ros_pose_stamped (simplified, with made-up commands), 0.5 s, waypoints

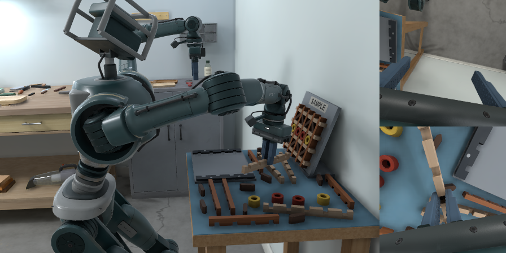R 501 -78 79, -10 0 -100, -60 80 6, 11. L 307 394 280, 0 0 -100, 0 100 0, 110. Base. Camera 235 -1035 491, 3 96 -29, 100 -4 -3
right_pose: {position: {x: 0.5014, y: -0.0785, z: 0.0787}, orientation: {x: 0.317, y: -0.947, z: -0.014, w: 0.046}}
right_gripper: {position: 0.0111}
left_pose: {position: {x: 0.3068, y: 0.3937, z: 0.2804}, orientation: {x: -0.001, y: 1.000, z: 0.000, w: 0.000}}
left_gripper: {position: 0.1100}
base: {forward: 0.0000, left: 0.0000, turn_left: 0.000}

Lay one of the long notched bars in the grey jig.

right_pose: {position: {x: 0.4629, y: 0.0191, z: 0.0770}, orientation: {x: 0.577, y: -0.811, z: -0.054, w: 0.082}}
right_gripper: {position: 0.0000}
left_pose: {position: {x: 0.3067, y: 0.3936, z: 0.2804}, orientation: {x: -0.001, y: 1.000, z: 0.000, w: 0.000}}
base: {forward: 0.0000, left: -0.0002, turn_left: 0.000}
